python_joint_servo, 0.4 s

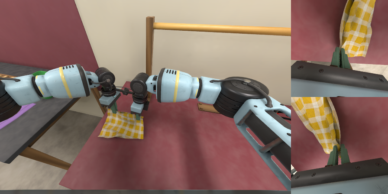R joints 113 7 -96 81 94 -80 -2, 490 37 873, -10 9 -99, 96 -27 -12, 9. L joints 117 33 -101 87 -82 83 127, 530 174 873, -13 -2 -99, -95 29 12, 3. Torso joints 408. Base. Head 0 45. Camera 194 0 1317, 71 0 -70, 0 -100 0
right.servo_j([1.969, 0.129, -1.668, 1.406, 1.648, -1.401, -0.030])
right.gripper.move(0.009)
left.servo_j([2.043, 0.571, -1.769, 1.526, -1.430, 1.440, 2.212])
left.gripper.move(0.003)
torso.move(0.408)
base.move(0.000, 0.000, 0.000)
head.move(0.001, 0.782)

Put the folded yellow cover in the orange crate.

right.servo_j([1.980, 0.131, -1.664, 1.423, 1.645, -1.409, -0.017])
right.gripper.move(0.004)
left.servo_j([2.052, 0.584, -1.763, 1.550, -1.432, 1.439, 2.221])
left.gripper.move(0.000)
